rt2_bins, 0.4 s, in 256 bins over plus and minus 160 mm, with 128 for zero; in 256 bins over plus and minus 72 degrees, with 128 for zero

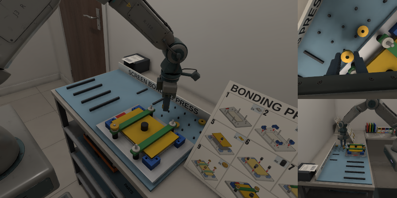R 598 -131 898, 1 0 -100, -76 -65 -1, 29. Base. Camera 121 -455 1323, 62 54 -58, 69 -72 7

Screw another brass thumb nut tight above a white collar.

0 121 133 145 128 128 205 199 128 128 128
